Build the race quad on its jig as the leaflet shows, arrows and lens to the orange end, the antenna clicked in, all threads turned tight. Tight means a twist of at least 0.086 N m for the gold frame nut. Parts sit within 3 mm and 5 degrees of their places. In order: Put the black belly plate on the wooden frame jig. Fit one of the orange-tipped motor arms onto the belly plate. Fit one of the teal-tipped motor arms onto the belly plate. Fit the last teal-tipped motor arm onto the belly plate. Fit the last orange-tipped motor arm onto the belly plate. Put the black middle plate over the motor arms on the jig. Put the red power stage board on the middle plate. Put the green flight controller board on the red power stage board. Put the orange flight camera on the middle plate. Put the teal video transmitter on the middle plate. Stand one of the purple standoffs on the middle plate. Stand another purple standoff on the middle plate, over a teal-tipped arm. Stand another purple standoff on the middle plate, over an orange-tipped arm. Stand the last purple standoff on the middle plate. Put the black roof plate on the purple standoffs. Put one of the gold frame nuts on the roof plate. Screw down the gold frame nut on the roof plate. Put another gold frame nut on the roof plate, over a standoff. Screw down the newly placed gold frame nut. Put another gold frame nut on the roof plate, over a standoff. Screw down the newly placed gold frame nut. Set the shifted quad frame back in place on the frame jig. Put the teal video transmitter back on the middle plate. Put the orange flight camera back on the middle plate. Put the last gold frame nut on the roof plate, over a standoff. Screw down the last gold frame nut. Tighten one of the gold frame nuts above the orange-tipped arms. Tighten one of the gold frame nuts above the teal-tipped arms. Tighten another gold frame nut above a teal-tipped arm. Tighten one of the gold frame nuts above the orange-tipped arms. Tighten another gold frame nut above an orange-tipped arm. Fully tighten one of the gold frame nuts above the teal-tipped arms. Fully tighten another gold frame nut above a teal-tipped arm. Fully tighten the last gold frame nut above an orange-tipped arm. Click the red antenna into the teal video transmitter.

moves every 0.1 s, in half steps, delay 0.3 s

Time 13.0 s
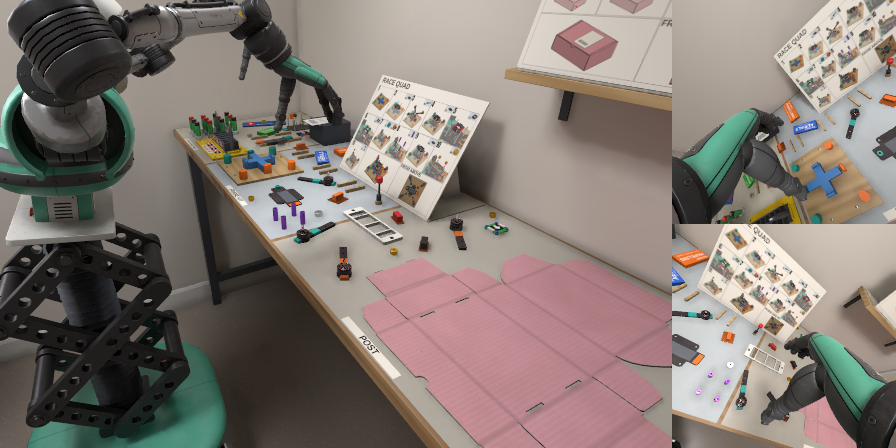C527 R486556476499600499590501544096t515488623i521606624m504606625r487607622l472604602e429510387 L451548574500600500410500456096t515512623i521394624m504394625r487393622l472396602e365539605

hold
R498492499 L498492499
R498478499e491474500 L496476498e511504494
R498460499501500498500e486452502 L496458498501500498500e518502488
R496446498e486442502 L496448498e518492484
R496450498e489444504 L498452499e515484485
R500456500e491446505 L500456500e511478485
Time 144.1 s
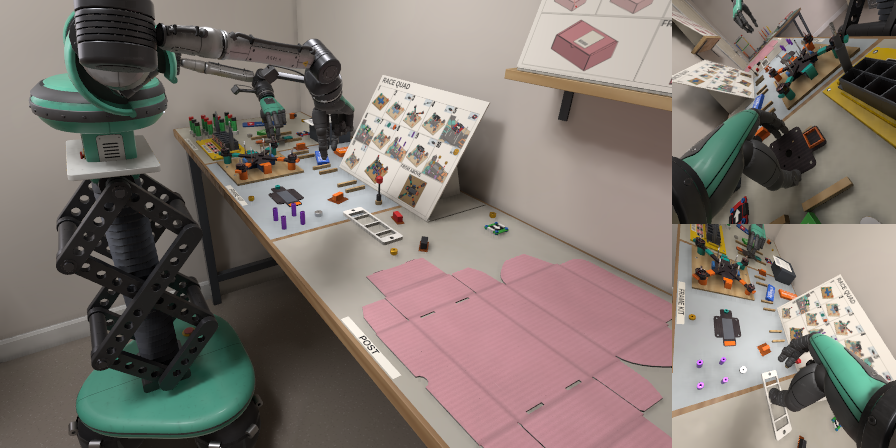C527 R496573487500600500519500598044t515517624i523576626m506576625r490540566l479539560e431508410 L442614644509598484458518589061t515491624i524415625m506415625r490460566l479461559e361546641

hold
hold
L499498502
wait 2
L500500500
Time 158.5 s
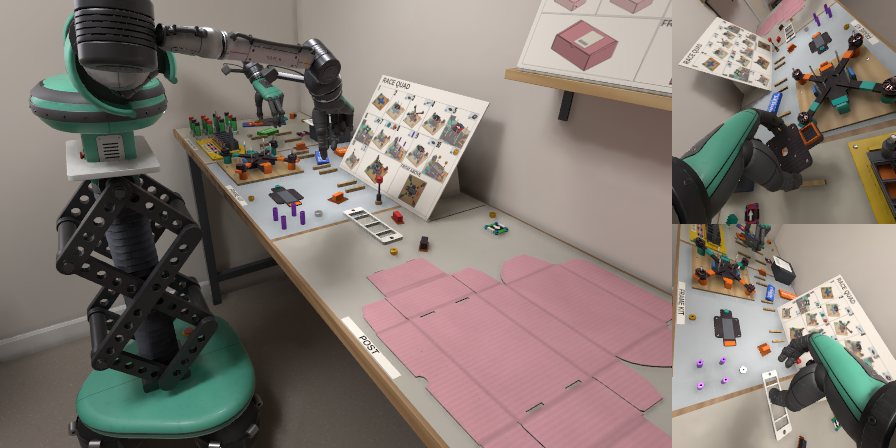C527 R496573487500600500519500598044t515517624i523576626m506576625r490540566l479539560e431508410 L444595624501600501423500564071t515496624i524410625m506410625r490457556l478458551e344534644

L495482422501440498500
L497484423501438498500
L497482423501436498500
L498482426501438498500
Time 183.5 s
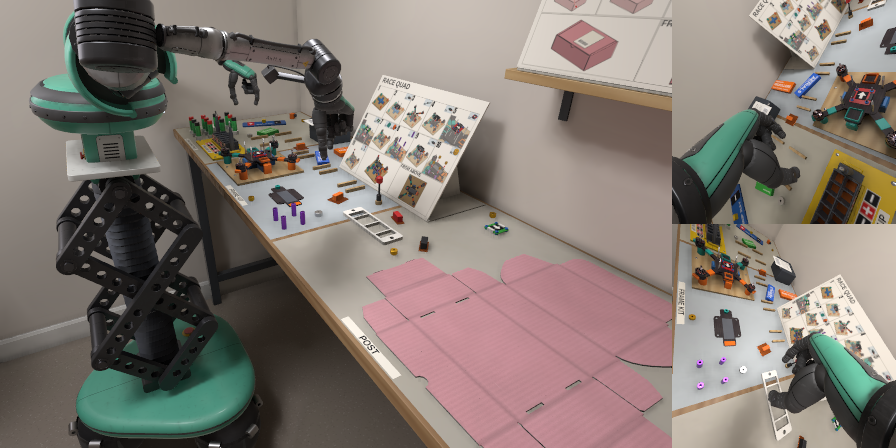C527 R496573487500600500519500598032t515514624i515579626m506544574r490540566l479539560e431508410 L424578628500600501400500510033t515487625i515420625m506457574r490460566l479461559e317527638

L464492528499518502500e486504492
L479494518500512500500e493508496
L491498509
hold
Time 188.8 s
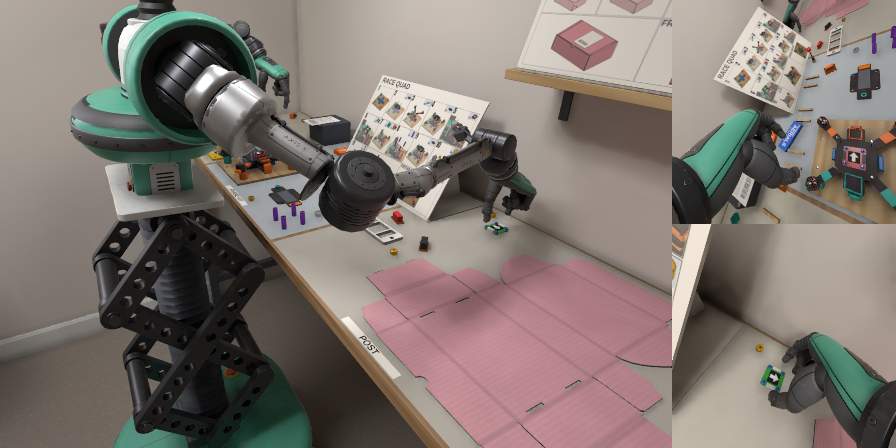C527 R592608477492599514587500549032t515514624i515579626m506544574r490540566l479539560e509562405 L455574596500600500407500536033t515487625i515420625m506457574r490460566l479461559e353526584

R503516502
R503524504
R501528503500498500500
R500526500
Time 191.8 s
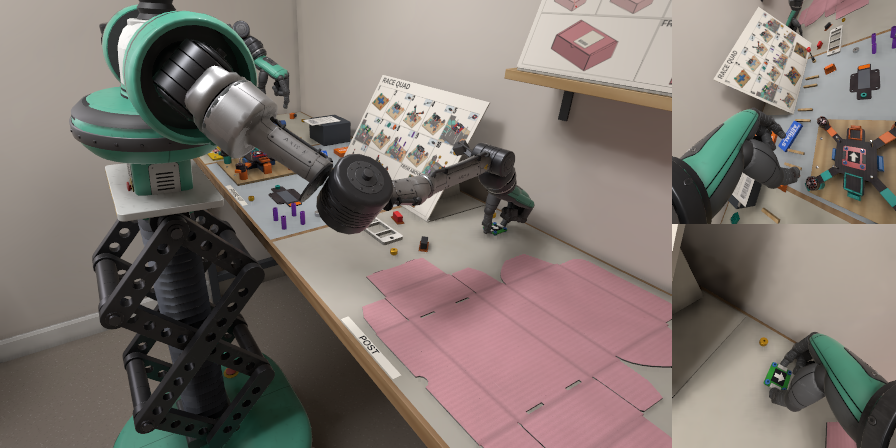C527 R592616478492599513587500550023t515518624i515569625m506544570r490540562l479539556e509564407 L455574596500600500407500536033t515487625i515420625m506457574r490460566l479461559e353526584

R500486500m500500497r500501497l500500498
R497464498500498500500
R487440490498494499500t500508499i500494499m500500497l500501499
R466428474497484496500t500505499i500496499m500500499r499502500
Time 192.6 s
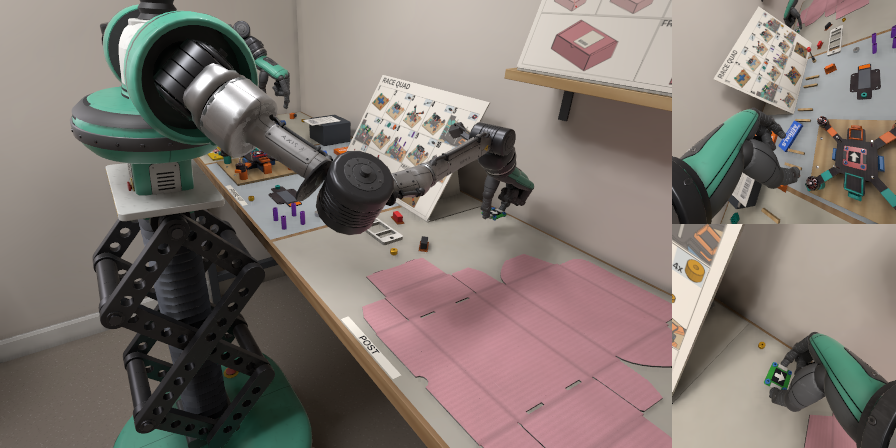C527 R587603474493599511582499557024t515518624i515570625m506544564r490542557l479541552e508561401 L455574596500600500407500536033t515487625i515420625m506457574r490460566l479461559e353526584

R405436428494452494500t501510499i502490498
R404438430496452495500t501511499i502489498m500501498r500501498l500501499
R407440437496452495500l500501499
R416444441496458495500t501511498e438342463
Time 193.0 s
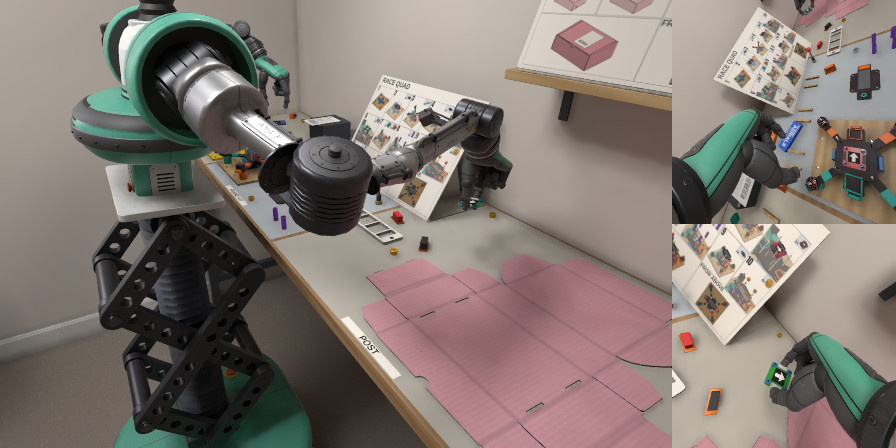C527 R568590459495600504559499581023t515519624i515570626m506544565r490542558l478541552e500549379 L455573596500600500407500536033t515487625i515420625m506457574r490460566l479461559e353527584

R428452448497464496500m500500499e438386479
R447462456501472498500
R466478472500482500500
R482488483500490500500
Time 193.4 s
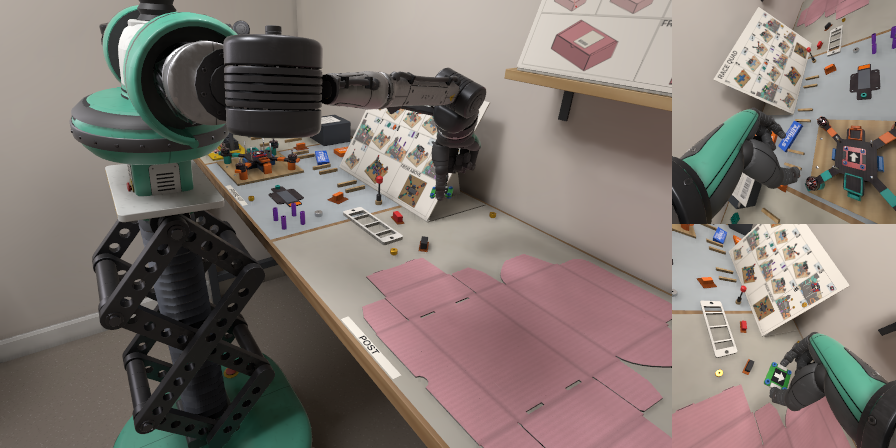C527 R549578446499600500530501595023t515519624i516569626m506545563r490543556l478542551e487517365 L455574596500600500407500536033t515487625i515420625m506457574r490460566l479461559e353526584

Rt501509499i501491498
Rt500506499i500494498m500500501
R500500500t500505500i500495499m500499502r500500501l501499501
Rm500499503r500499502l501499502
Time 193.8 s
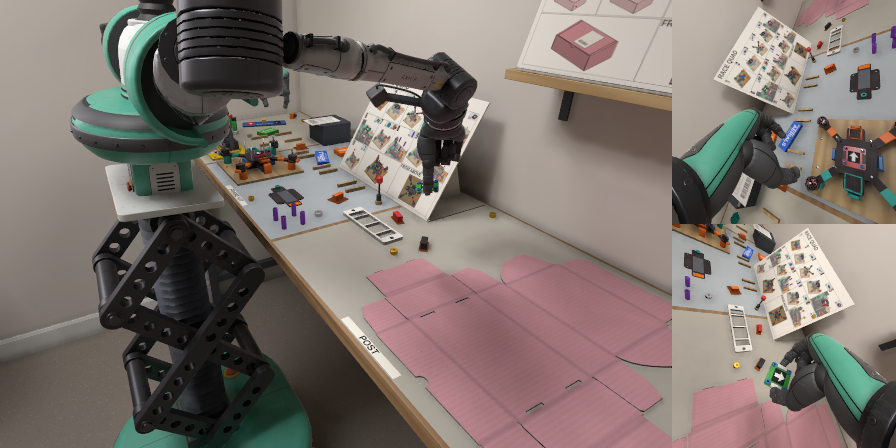C527 R542574440500600500519500598023t515519624i516570626m506545563r490543556l478542551e479507363 L455574596500600500407500536033t515487625i515420625m506457574r490460566l479461559e353526584

Rt501505499m500499503r500499503 B500501500
Rl501499502 B499506500
B498514500
B498522499
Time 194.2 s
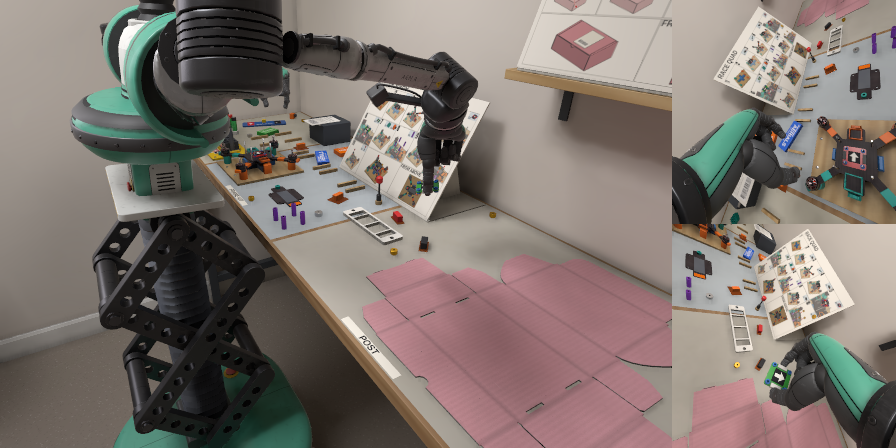C527 R542574440500600500519500598023t515518625i515570626m506544565r490542558l478541553e478507363 L455574596500600500407500536033t515487625i515420625m506457574r490460566l479461559e353526584

B497529499
B496536499
B496542499
B495546498
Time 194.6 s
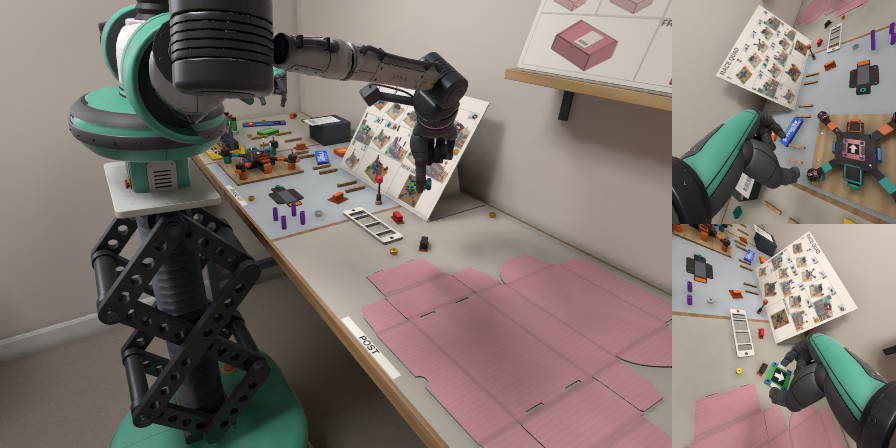C527 R538574445500600500519500598023t515518624i515570626m506544566r490542560l479540554e475507367 L451573601500600500407500536033t515487625i515420625m506457574r490460566l479461559e350526588

B495549498
B494552498
B494554499
B494554499
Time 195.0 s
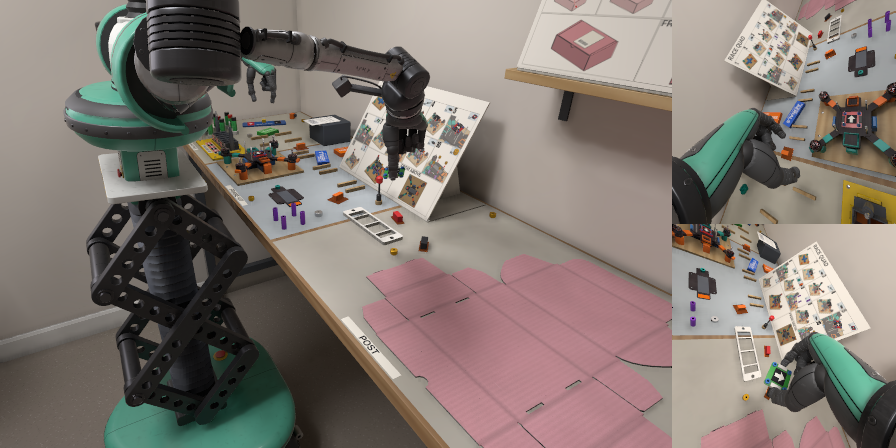C527 R527574460500600500519500598023t515518624i515570626m506544566r490542560l479540554e465507381 L441574616500600500407500536033t515487625i515420625m506457574r490460566l479461559e341526603

B495552498
B495550498
B495547498
Rt499505500m500500501r500500501 B495542499
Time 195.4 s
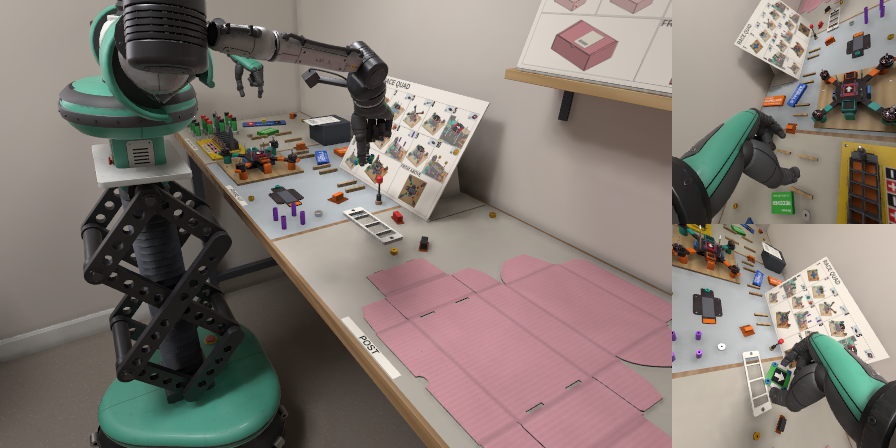C527 R514573479500600500520500598023t515518624i515570626m506544566r490542560l479540554e451507400 L428574635501600500407501537033t515487625i515420625m506457574r490460566l479461559e328526622

B496536499
B497530499
B498524499
B498516500
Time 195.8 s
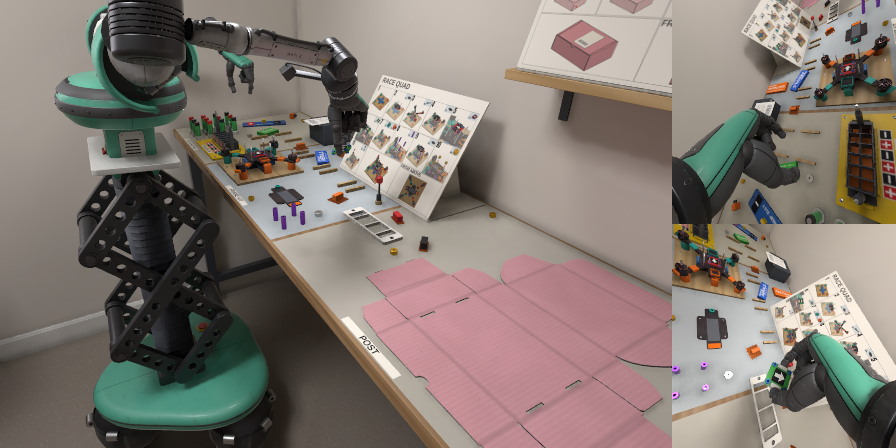C527 R502573495500600500520500598023t515518624i515570626m506544567r490542560l479540554e439507416 L417574651501600500407501537033t515487625i515420625m506457574r490460566l479461559e317526639

B499508500
hold
hold
hold
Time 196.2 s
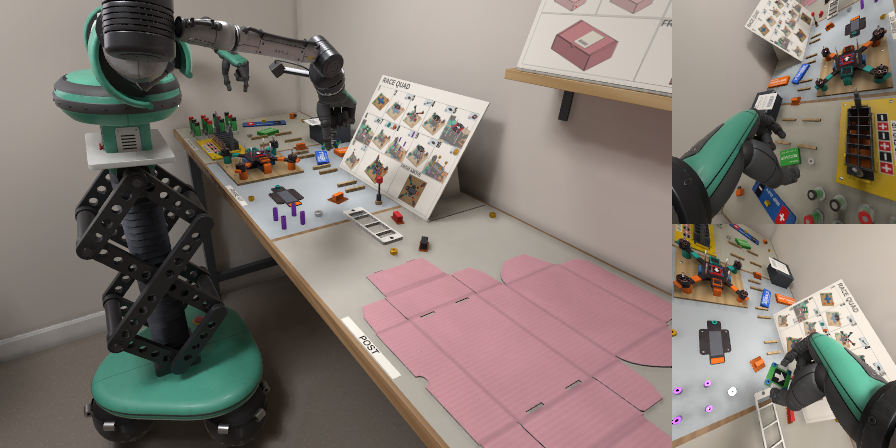C527 R497573502500600500520500598023t514518625i515570626m506544567r490542560l479540554e433507425 L412574659501600500407501537033t515487625i515420625m506457574r490460566l479461559e311526648

hold
hold
R498500512500502500500
R499502522500506500500
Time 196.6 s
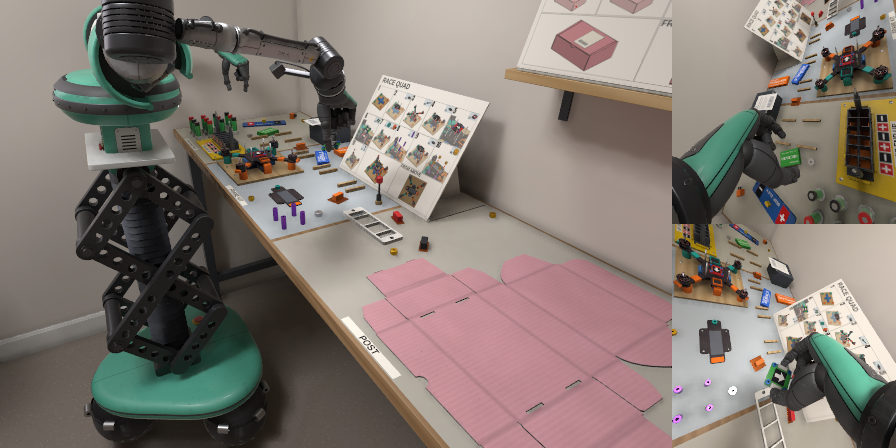C527 R498574501500600500520500598023t514518625i515570626m506544567r490542560l479540554e433507425 L413573658500600500407500537033t515487625i515420625m506457574r490460566l479461559e311526648

R498504542500510500500
R498506563500514500500
R493510580500518500500
R488510589500520500500t501506499
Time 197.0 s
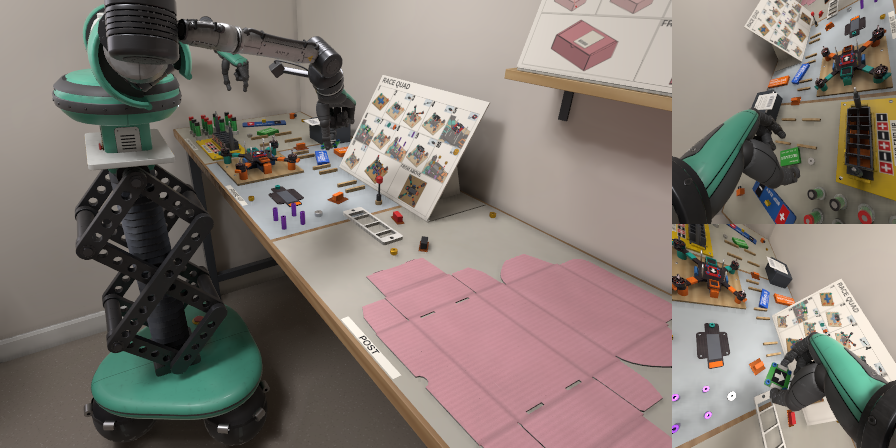C527 R497574505500600500523500597023t514518625i515570626m506543567r490542560l479540554e434507426 L413574659500600500407500537033t515487625i515420625m506457574r490460566l479461559e311526649

R486510590502520501500t502508499i501493499r500500499
R486512585502524501500t502507499i501494499m500501499e551666536
R484512585500526500500t501505499i501495499
R473510597500526500500t500505499i501494499m500501500
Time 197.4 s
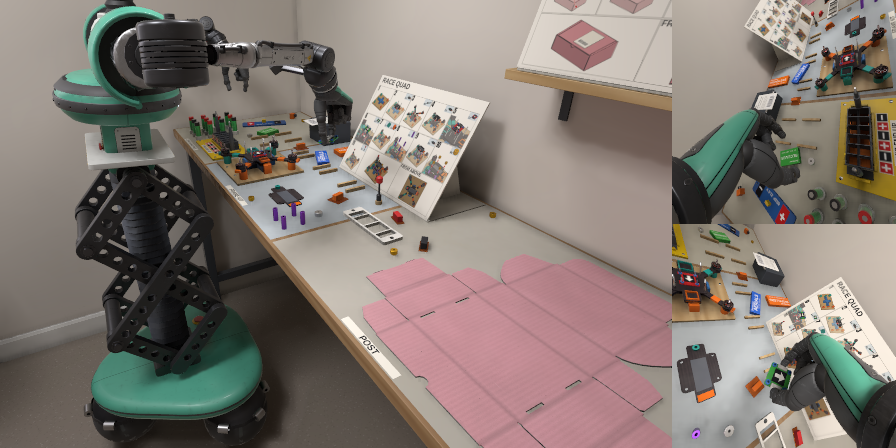C527 R495576522499600499535501594023t514519625i515570626m506544567r490542560l479540554e442517428 L413574659500600500407500537033t515487625i515420625m506457574r490460566l479461559e311526648

R457512609501528503500t500506499i501493499
R440514611503530504500t500508499i501492498m500500499r500500499l500501499
R428514604503532504500t500509499r500501498
R415514591503532504500t500510499i500491498m500500497l500501498
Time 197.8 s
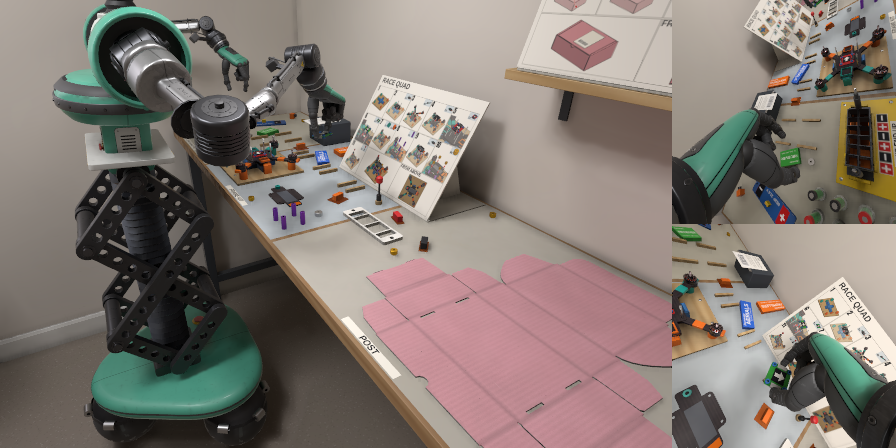C527 R490579541498600500552501585024t515518624i516570626m506545567r490541560l479540554e453549440 L413573658500600500407500538033t515487625i515420625m506457574r490460566l479461559e311526648

R403514575504530505500t501511498i501490498r500501498
R393514563506528506500r499501498l500501498
R387514555508526506500m500500499
R389514550506524506500
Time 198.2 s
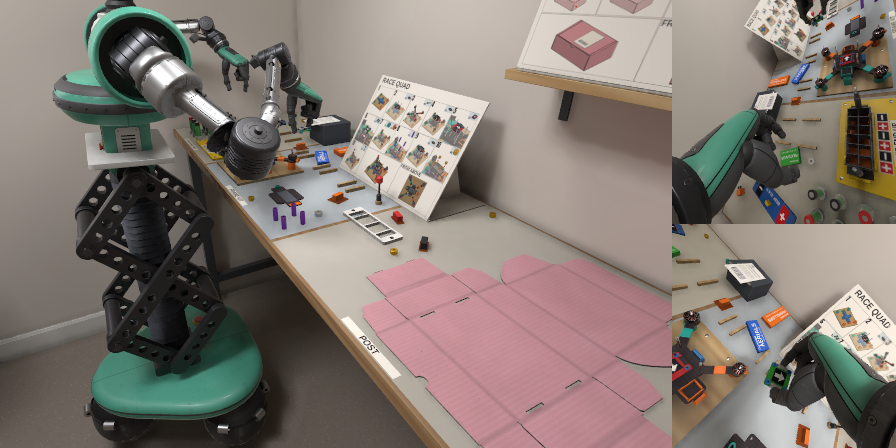C527 R474582563495600503571501571023t515519624i515569625m506545564r490542558l478541552e461565462 L413574659500600500407500537033t515487625i515420625m506457574r490460566l479461559e311526649

R397512544506522506500
R418518535505520503500
R441530525504514502500
R466540513503508504500
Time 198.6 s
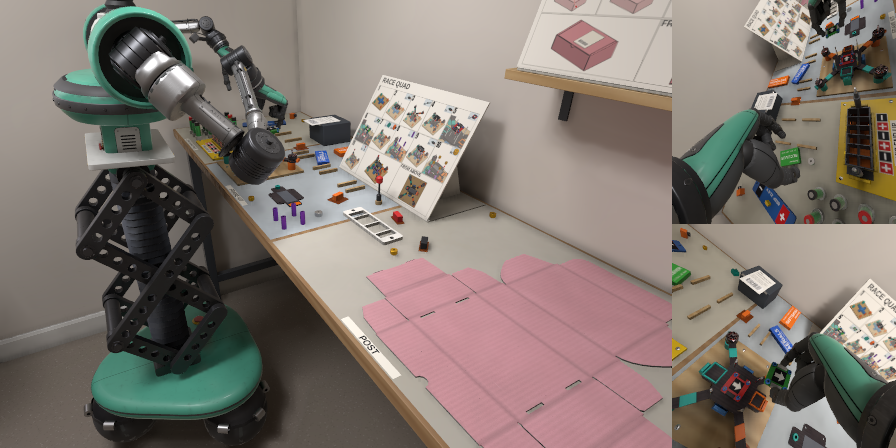C527 R450584574492599509583501556023t515519624i516570625m506545563r489543556l478542551e459575482 L413574659500600500407500537033t515487625i515420625m506457574r490460566l479461559e311526649

R484548505t501509499i501491498
R497546501t500506500i500494499
R500536500t501504499i500495499m500500502r500499501l501499502
R501520498t501505499m500500503r500499502e502498488
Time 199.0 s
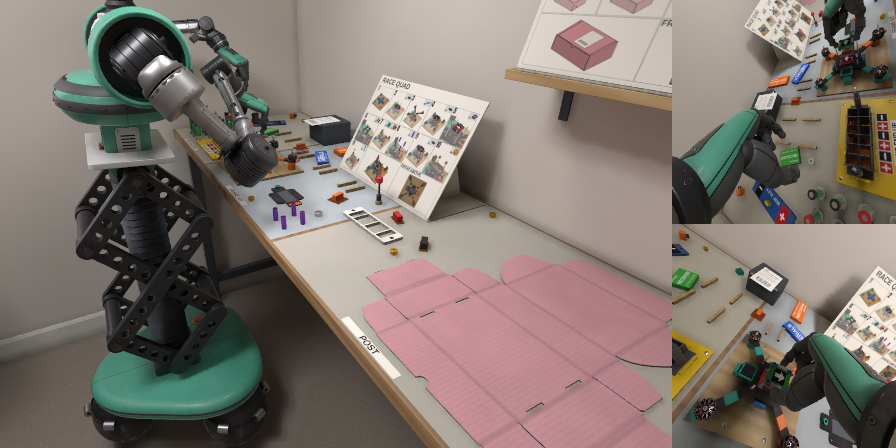C527 R439591579491599513588502548023t515519624i516570625m506545563r489543556l478542551e454581492 L413574659500600500407500538033t515487625i515420625m506457574r490460566l479461559e311526649

Rm500499503r500499503l501499502
R500500500m500499502l500499502
hold
hold
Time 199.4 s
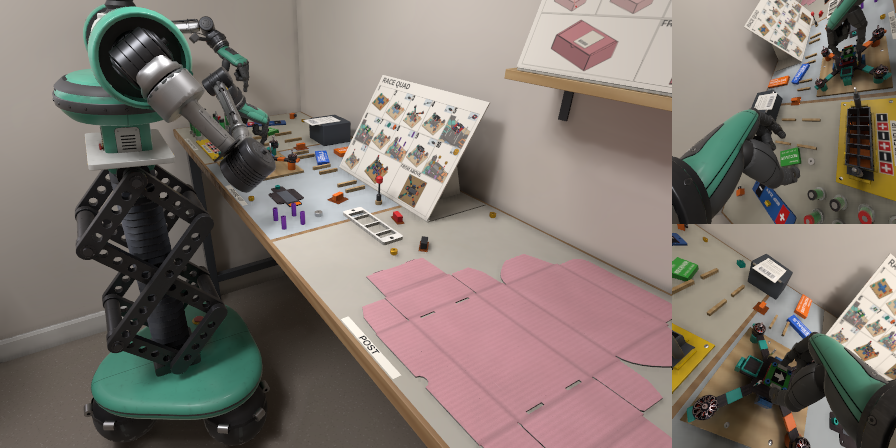C527 R439598579491599513588502548024t515518624i515570625m506544565r490542558l478541553e452582488 L413574659500600500407500537033t515487625i515420625m506457574r490460566l479461559e311526648

hold
R506498501
R512498502
R513500500
R509504500
hold
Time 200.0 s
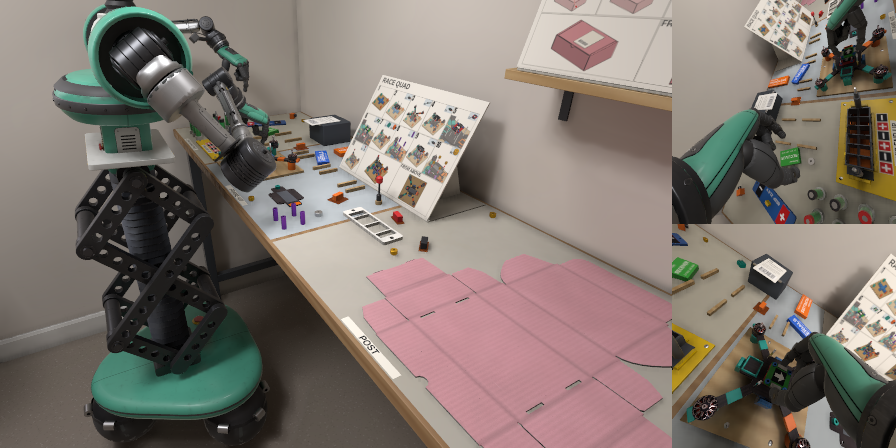C527 R439598579491599513587502548023t515518624i515570625m506543567r490542560l478540554e453582488 L413574659500600500407500537033t515487625i515420625m506457574r490460566l479461559e311526648

R503500499501502498500
hold
hold
R498506499500498500500
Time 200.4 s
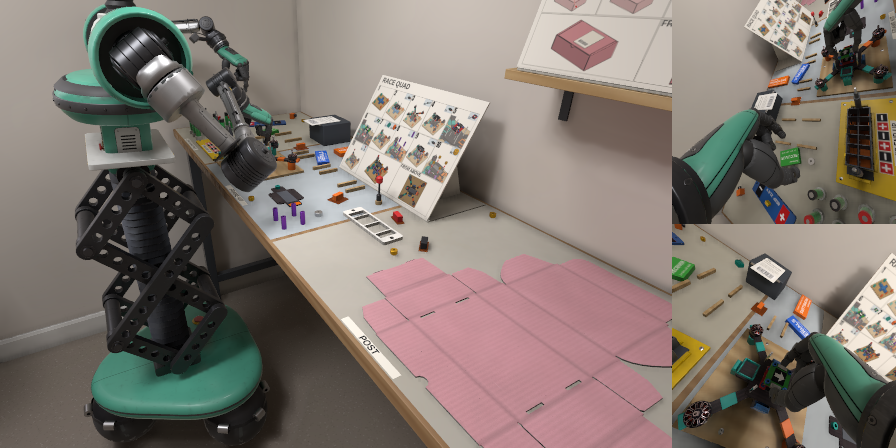C527 R441598580490599513587502548023t515518624i515570625m506543567r490542560l478540554e453582487 L413574659500600500407500537033t515487625i515420625m506457574r490460566l479461559e311526648

R498510499
R498512499t499505499m500500501r500500501
R500510500
R500506500
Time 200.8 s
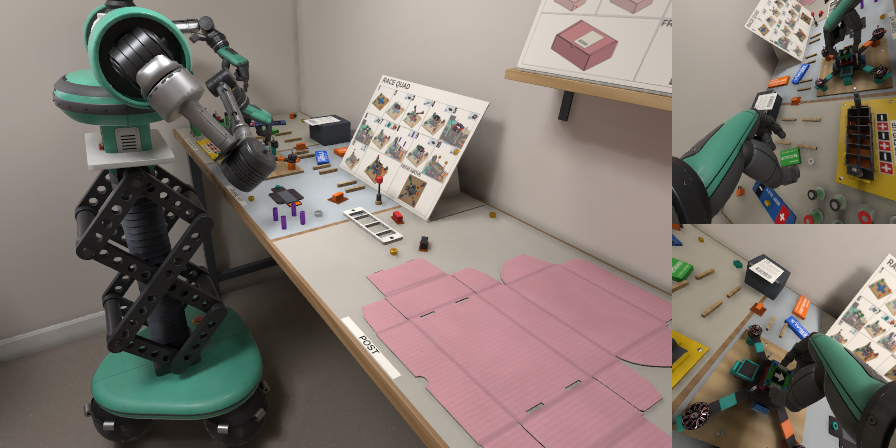C527 R441598580491599514588501548023t515518624i515570625m506543567r490542560l478540554e453582486 L413574659500600500407500537033t515487625i515420625m506457574r490460566l479461559e311526648

hold
hold
hold
R500504500500502500500
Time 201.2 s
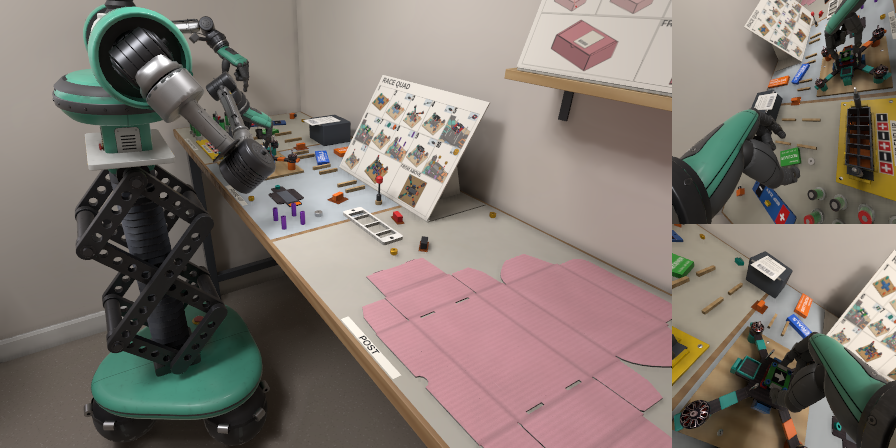C527 R441600579491599514587501548023t514518624i515570625m506543567r490542560l478540554e453582485 L413574659500600500407500537033t515487625i515420625m506457574r490460566l479461559e311526648

R500508500
R500510500500504500500
R500508500
R500506500500502500500
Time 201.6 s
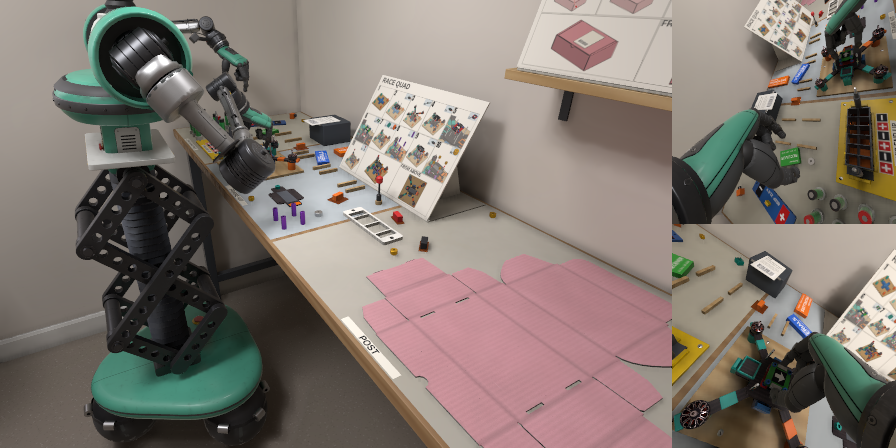C527 R441601579491599514588501548023t514518624i515570625m506543567r490542560l478540554e452582485 L413574659500600500407500537033t515487625i515420625m506457574r490460566l479461559e311526648

R500502500
hold
Rt501506500l501500500
Rt501504500i500497500 L502500501t500497500i499503500
